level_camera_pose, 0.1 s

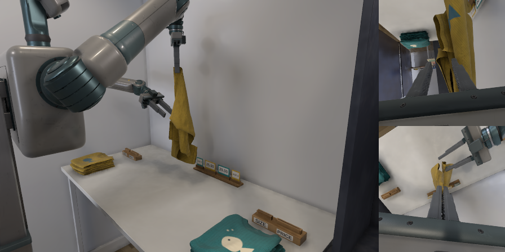R -59 -2 1204, 0 100 -1, -12 1 99, 3. L -112 207 1202, 64 47 -61, 68 0 73, 47. Base. Camera 582, 0 22 98, 100 2 0
R485499551500600499488501599003 L472552550564547439568500573047 B500500500

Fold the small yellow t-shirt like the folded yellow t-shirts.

R485499551500600499488501599001 L476555546564547440568500573047
